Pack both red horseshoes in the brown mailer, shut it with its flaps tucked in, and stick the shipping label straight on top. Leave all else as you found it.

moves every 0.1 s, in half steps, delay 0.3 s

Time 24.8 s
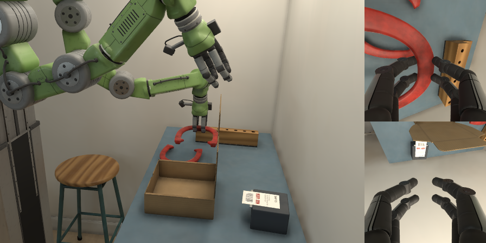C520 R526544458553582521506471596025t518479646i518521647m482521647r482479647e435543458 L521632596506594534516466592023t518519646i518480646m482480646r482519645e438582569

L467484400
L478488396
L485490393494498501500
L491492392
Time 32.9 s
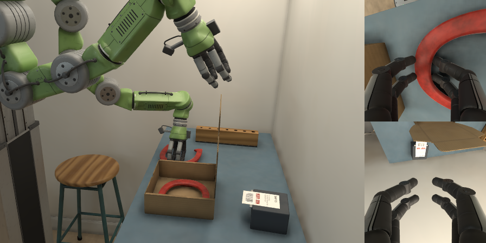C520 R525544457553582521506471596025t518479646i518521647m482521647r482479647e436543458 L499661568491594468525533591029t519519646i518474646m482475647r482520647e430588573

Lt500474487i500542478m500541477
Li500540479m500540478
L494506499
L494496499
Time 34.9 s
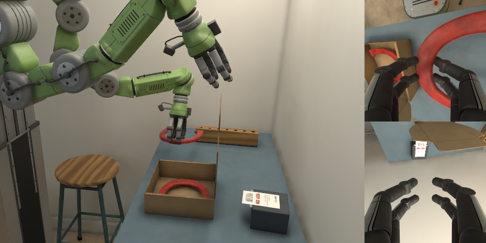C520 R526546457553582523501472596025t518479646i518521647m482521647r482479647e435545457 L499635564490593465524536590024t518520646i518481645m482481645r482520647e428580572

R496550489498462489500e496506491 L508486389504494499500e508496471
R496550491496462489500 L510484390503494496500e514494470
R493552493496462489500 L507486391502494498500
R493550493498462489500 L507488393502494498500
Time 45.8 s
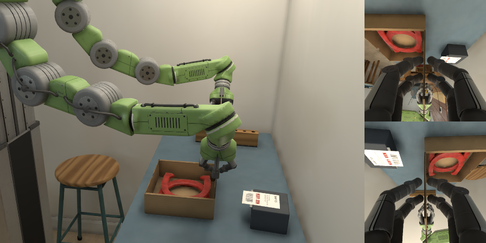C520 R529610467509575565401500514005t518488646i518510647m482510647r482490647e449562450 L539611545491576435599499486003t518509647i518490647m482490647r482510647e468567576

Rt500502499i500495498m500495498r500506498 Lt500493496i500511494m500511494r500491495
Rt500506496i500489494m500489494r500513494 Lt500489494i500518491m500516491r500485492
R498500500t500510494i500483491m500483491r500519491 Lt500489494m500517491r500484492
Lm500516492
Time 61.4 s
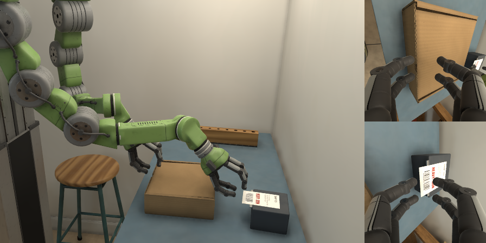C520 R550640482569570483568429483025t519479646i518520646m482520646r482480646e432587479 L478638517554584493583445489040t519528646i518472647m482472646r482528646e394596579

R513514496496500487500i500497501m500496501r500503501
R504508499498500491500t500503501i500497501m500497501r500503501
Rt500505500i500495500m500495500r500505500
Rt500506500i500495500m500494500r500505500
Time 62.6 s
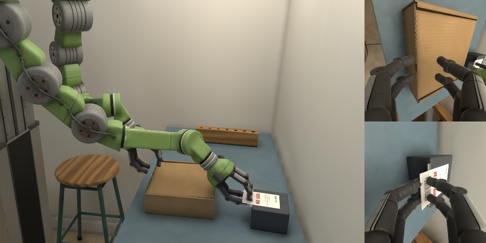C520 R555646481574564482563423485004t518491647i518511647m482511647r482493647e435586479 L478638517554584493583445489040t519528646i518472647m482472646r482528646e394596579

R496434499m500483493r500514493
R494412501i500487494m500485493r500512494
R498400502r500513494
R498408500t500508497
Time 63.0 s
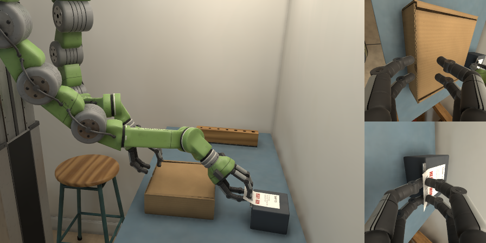C520 R556641481574565482563424485000t518495645i518507645m482506646r482495645e434586478 L479638517554584493583445489040t519528646i518472647m482472646r482528646e394596579

R500442498 L500500500
R500480498
R500498500
hold
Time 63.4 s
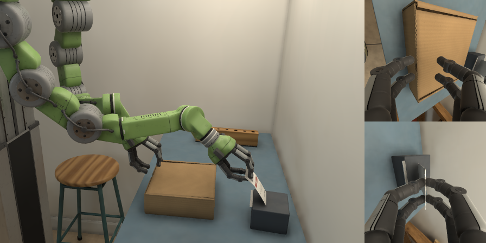C520 R555622481574564482562423485000t518495645i518507645m482506646r482495645e433585478 L478638517554584493583445489040t519528646i518472647m482472646r482528646e394596579

hold
hold
R496496499
hold
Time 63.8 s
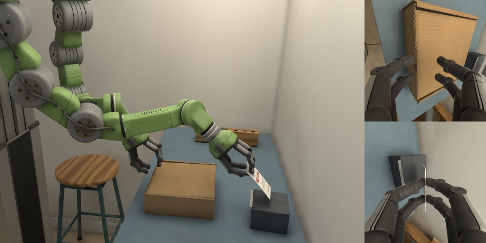C520 R556622481574565482563424485000t518495645i518507645m482506646r482495645e433585478 L479638517554584493583445489040t519528646i518472647m482472646r482528646e394596579

hold
R498498500
hold
hold
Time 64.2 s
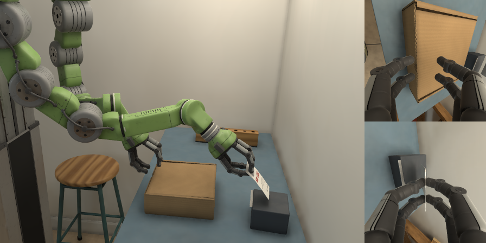C520 R555621481574565482563424485000t518495645i518507645m482506646r482495645e433585478 L478638517554584493583445489040t519528646i518472647m482472646r482528646e394596579

L503490507493494505500t500495500i500505500m500505500r500495500
L509482514484488507500t500489500i500511500m500511500r500489500
L517476520478482510500t500488500i500512500m500511500r500489500
L518474520473480513500t500498499i500504499m500503499r500497499
L524472521473478515500t500494498i500509497m500509497r500491497
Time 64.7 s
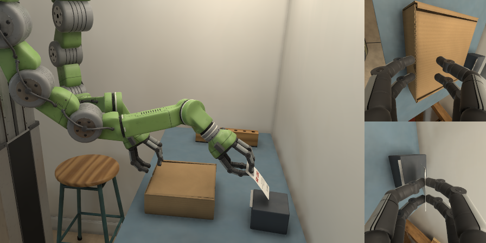C520 R555621481574565482563424485000t518495645i518507645m482506646r482495645e433585478 L480637518552585491585447496030t519523647i518477647m482476646r482523646e393595578

L527474520473476515500t500498500i500502500m500503500r500497500
L531474518473476515500t500496499i500505499m500504499r500496499
R496496501 L533476517474476517500t500494498i500509497m500508497r500492497
R478488506500500498500 L535478517474476519500t500501501i500499501m500498501r500502501
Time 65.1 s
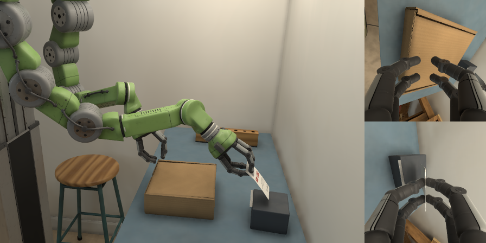C520 R555621481574564482563424485000t518495645i518507645m482506646r482495645e433585478 L484631522546587481589458519013t519515645i518486645m482486645r482514645e393595575

R458478514501498496500 L538480516476476520500t500499500i500502500m500502500r500498500
R433472521499496496500 L540480512476476520500t500503502i500494503m500496503r500505503
R415468528499496496500e427532498 L541484510478476520500
R406478530499496496500e420534494 L543488509477476522500
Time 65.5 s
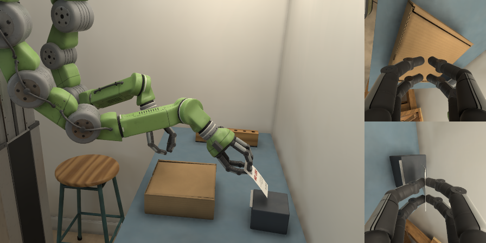C520 R550618483575563483562423485000t518495645i518507645m482506646r482495645e429587478 L493627526537588471587478543008t519513645i518489645m482488645r482512645e399594569

R404488532499496496500e420530492 L544490507477476522500
R406500534499496496500 L546492505479476522500
R407510539501496496500 L548496505481476525500
R410518543501494496500 L548498503481476525500
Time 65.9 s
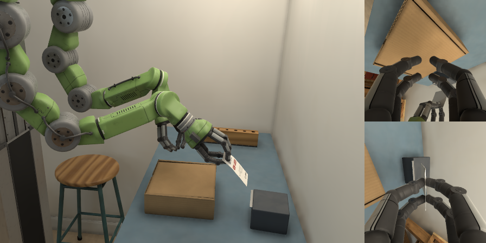C520 R530614490578561485559421488000t518495645i518507645m482506646r482495645e412594477 L503624527528588461580501560014t519515647i518485647m482485647r482515647e411592566

R413524548499494496500 L547502501481476525500
R421528558498494498500 L545506501483478525500
R430530564498496498500 L545510499483478525500
R446526559498496498500 L545514499484476527500
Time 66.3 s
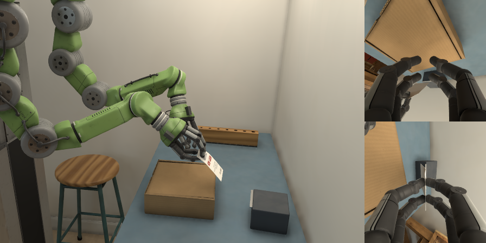C520 R514617498580559487558419490000t518495645i518507645m482506646r482495645e396597473 L512624528520587454568521570014t519515647i518485647m482485647r482515647e425589565

R462520546 L543518498485478526500
R481510525500498500500 L535516497487482522500
L525514495490484518500
R498500502 L511508496
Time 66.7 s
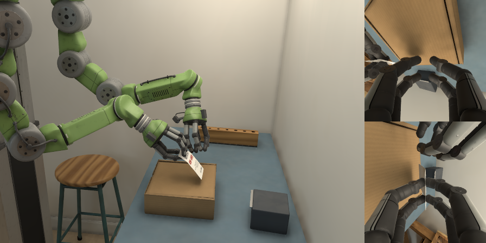C520 R503623510581557489557418493000t518495645i518507645m482506646r482495645e390598471 L521627527511584446550542576014t519515647i518485647m482485647r482515647e438585566

hold
R496498499 L496498499500500500500
hold
hold
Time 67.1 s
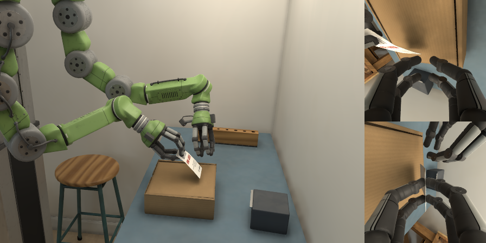C520 R502623511581557489557418493000t518495645i518507645m482506646r482495645e390598471 L525630526508582443541549577014t519515647i518485647m482485647r482515647e443583566

hold
hold
R500500500t500508496i500487495m500484492
L498498500
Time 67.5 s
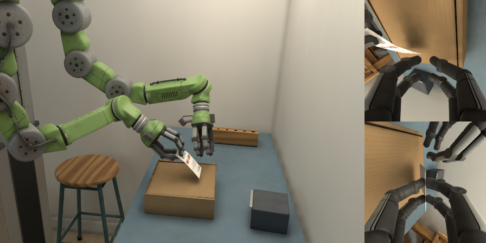C520 R502623511581557489557418493000t518495645i518507645m482506646r482495645e390598471 L525630526507582443540550577014t519515647i518485647m482485647r482515647e443583566

hold
R498500498
hold
hold
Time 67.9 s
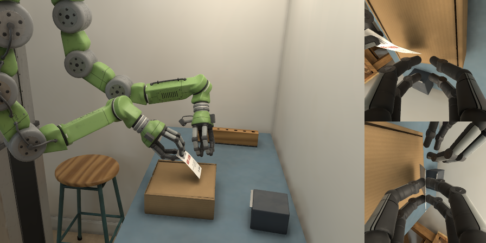C520 R502624511581557489557418493000t518495645i518506646m482506646r482495645e390598471 L525630526507582443540550577014t519515647i518485647m482485647r482515647e443583566

R498518498
R498536498
R494540499
R488534500 L497500495
R482530500 L491508472
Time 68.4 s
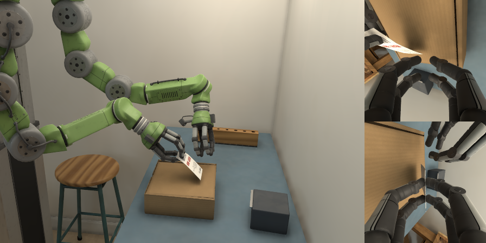C520 R502629511581557489557418493000t518495645i518506646m482506646r482495645e390598471 L525630526507582443540550577014t519515647i518485647m482485647r482515647e443583566

R479528502 L486516446
R479526502 L483518433
R482526500 L483518433
R484526501 L483520433
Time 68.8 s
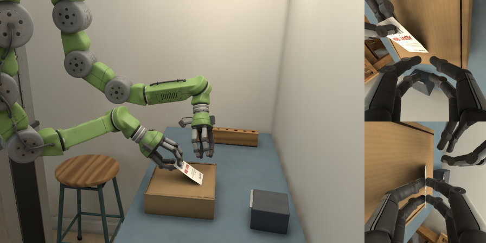C520 R500634511581557489557418493000t518495645i518506646m482506646r482495645e388599470 L524632521507582443540550577014t519515647i518485647m482485647r482515647e442584564

R485526501 L484518438
R489516502 L489510461
R496504501
hold
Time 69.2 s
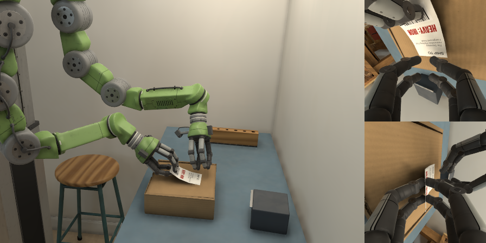C520 R496640511581557489557418493000t518495645i518506646m482506646r482495645e387599468 L520636507507582443540549577014t519515647i518485647m482485647r482515647e440585559

L498498502
hold
hold
L491516496
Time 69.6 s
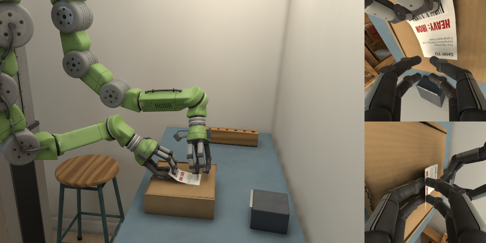C520 R496641511581557489557418493000t518495645i518506646m482506646r482495645e386599468 L520636505507582443540550577014t519515647i518485647m482485647r482515647e440585559

L483532495
L485538495
Rt500506497i501490495m501488494r501510496 L494532499
R500494500t500502499i500497499m500496499r500503499 L496524501
R502490500t500499500i500501500m500501500r500499500 L494518499t500507504
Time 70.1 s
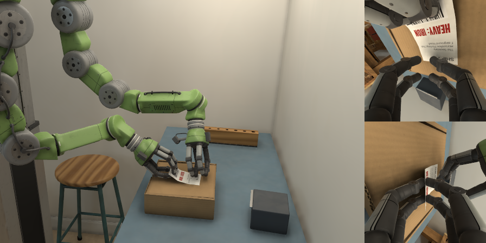C520 R496641511581557489557418493000t518495645i518506646m482506646r482495645e386599468 L518641504507582443540550577013t519514646i518485647m482485647r482515647e439587559

R502486500t500499500m500501500r500499500 Lt500511505
R502486500t500498500i500502500m500502500r500498500 Lt500513506
R500488500t500498500i500503500m500502500r500498500 Lt501515506
R498490500t500494500i500506500m500506500r500494500 Lt501517507
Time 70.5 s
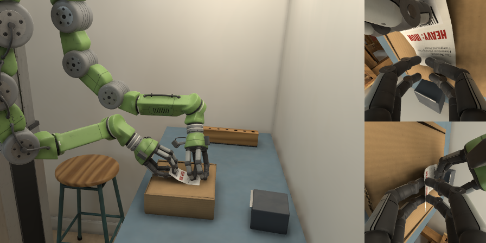C520 R497640511581557489557418493000t518493646i518507646m482507646r482493646e387599468 L519643505508582443541549577006t518506643i518485647m482485647r482515647e439587559

Rt500488499i500511500m500512500r500487500 Lt501518507
R496496499t500481499i500516500m500516500r500480499 Lt501520507
Rt501481498i500514500m500515500r500479498 Lt501521507
R492498500t501486498r500483498 Lt500523507
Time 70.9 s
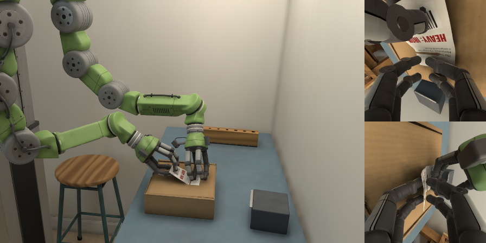C520 R497638511581557489557418493009t518487647i518512646m482511646r482488647e387599469 L519643505508582443541550577006t518507643i518485647m482485647r482515647e439587559

Lt500524508
Rt500495500i500499500m500498500r500496499 Lt499526508
Rt500505500i500491498m500491498r500509499 Lt499527508
R490500500t500512499i500485496m500484496r500517498 Lt499528508
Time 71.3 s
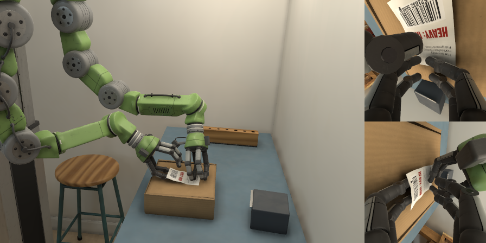C520 R498637511582557489556418493044t519466645i518526646m482527646r482466646e387599469 L518643504507582443540550577007t519507643i518485647m482485647r482515647e439587559

Rt500513498i500485495m500484495r500519496 Lt499529507
R494500501i500490497m500490497r500513497 Lt499529507
Rt500505500i500495500m500495500r500508499 Lt499530507
R494498501t500502501i500500502m500500502r500502500
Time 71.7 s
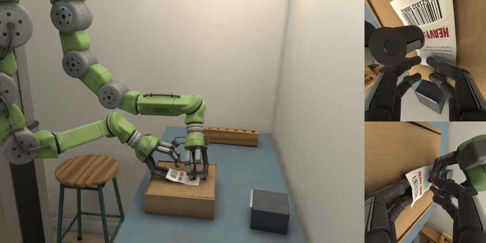C520 R497637511582557489556418493027t518473645i518516644m482516644r482476645e387599468 L518642504507582443540550577008t519509644i518485647m482485647r482515647e439587559

Ri500502503m500502503r500500501 Lt499530507
R496500501t500500501 Lt499530507
Rt500497502i500513503m500513503r500494502 Lt499531507
Rt500493501i500516502m500517502r500489501
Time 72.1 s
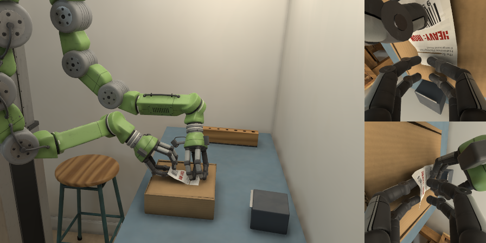C520 R496637511582557489556418493016t518479645i518511644m482511644r482482645e387599468 L518642504507582443540550577009t519510644i518485647m482485647r482515647e439587559

R498502498m500514501r500488500 L500518502
R498502500t500496500r500490499 Lt499531507
Rr500497500 Lt500532506
Rr500502500
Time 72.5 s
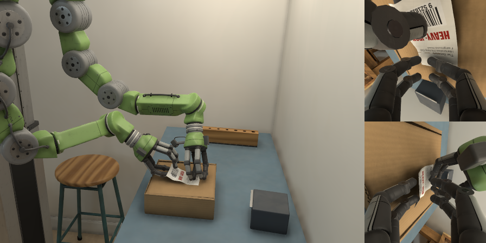C520 R496637512581557489557418493033t518475646i518523646m482523647r482474647e386599468 L518642504507582443540550577010t518511644i518485647m482485647r482515647e439587559

hold
hold
hold
hold
